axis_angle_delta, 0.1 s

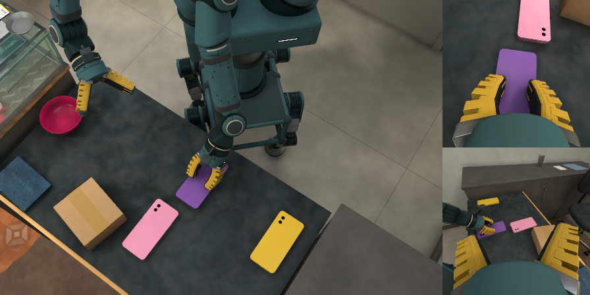R 384 -401 279, 86 33 -40, 44 -88 20, 87. L 511 -211 27, 46 -49 -74, -73 -69 0, 36. Camera 967 -229 1237, -41 7 -91, 17 99 0

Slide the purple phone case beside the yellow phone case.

right position: 0.1 0.0 0.0
left position: 3.9 3.2 -0.3; rotation: 0.62 -0.74 0.26 0.2; gripper: 3.4
